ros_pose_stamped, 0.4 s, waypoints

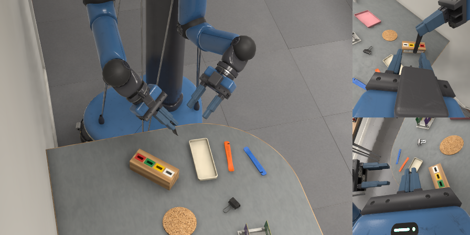R 507 395 207, -15 72 -68, 94 -11 -32, 5. L 412 431 198, 86 -15 -49, -16 -99 3, 47. Camera 1390 880 1549, -54 -29 -79, -51 86 4
right_pose: {position: {x: 0.5069, y: 0.3951, z: 0.2069}, orientation: {x: -0.724, y: -0.562, z: -0.176, w: 0.359}}
right_gripper: {position: 0.0049}
left_pose: {position: {x: 0.4122, y: 0.4311, z: 0.1984}, orientation: {x: 0.860, y: -0.059, z: 0.504, w: 0.054}}
left_gripper: {position: 0.0472}

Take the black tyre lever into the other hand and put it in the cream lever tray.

right_pose: {position: {x: 0.4838, y: 0.4223, z: 0.2208}, orientation: {x: -0.746, y: -0.519, z: -0.138, w: 0.393}}
right_gripper: {position: 0.0003}
left_pose: {position: {x: 0.4213, y: 0.4282, z: 0.1961}, orientation: {x: 0.839, y: -0.062, z: 0.537, w: 0.057}}
